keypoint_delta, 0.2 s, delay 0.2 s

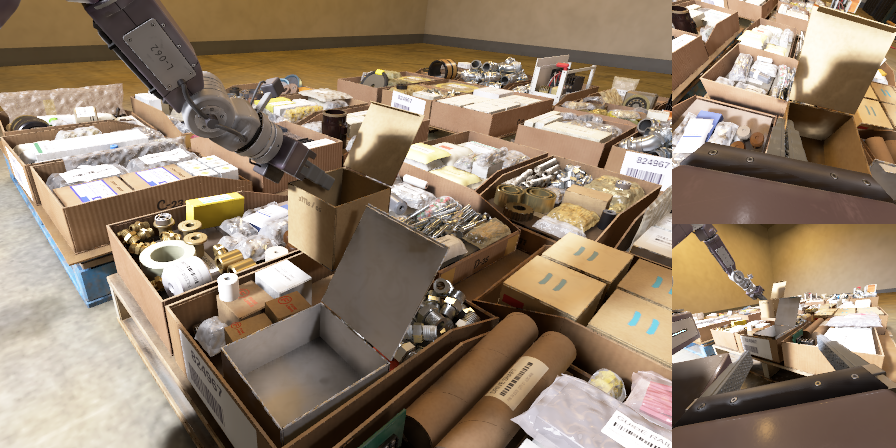R -76 343 2, 25 7 97, 96 -11 -24, 110. L -10 289 704, 59 60 53, 67 0 -75, 2. Camera 671, 2 47 88, 100 -4 0

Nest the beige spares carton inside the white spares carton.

R500500500500500500500500500 L432489495523498461526498474
